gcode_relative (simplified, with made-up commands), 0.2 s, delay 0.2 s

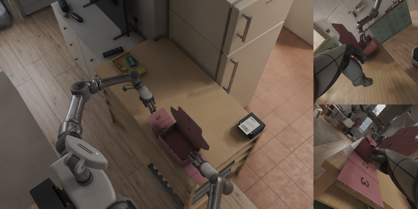R 617 -181 822, 16 38 -91, 1 92 39, 39, tips 30 105 101, 29 155 104, 5 165 110, -20 153 109. L 629 316 882, 0 -32 -95, -2 95 -32, 61, tips 12 -12 134, 26 -90 136, 7 -90 135, -11 -43 71. Base. Camera 29 -564 2549, 33 44 -84, 78 -63 -2

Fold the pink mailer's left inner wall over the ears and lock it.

T1 G91 G1 X0.0 Y0.0 Z0.0 A0.0 B0.0 C0.0 S36.0
T1 M100 (ring) 0.5 3.7 -1.7
T2 G91 G1 X1.0 Y-18.9 Z4.6 A-2.4 B0.0 C-1.3 S61.3
